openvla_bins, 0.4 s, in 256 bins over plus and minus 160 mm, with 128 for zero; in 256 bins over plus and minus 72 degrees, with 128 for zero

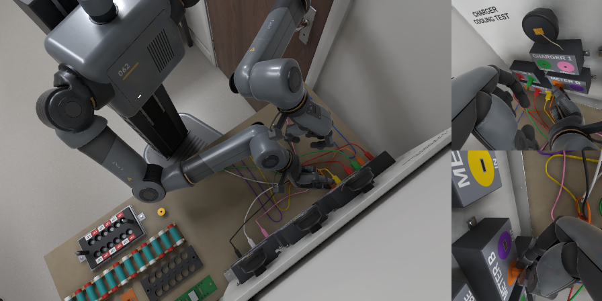R 286 92 754, 98 18 -4, -3 35 93, 1, tips 14 37 123, 24 54 126, 6 54 125, -14 43 56. L 189 -19 647, -3 42 91, -100 -9 1, 13, tips 17 -26 107, 26 -67 109, 6 -44 74, -13 -40 67. Base. Camera 911, -8 -33 -94

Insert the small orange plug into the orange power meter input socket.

128 128 128 128 128 128 0 128 128 128 128 128 128 128 128 128 128 128 128 128 127 128 128 128 128 34 128 128 128 128 128 128 128 128 128 128 128 128 128 128 128
